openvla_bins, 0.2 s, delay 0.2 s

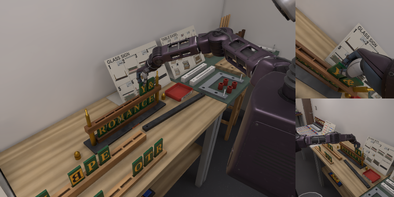R -26 -76 1040, 2 82 58, -73 -39 57, 4, tips 13 32 105, 20 48 106, 5 48 105, -8 33 53, -18 33 48. Base. Camera 729, -1 -82 -58

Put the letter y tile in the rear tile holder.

129 127 128 128 128 128 0 128 128 128 128 128 128 128 128 128 128 128 128 128 128 127 128 128 128
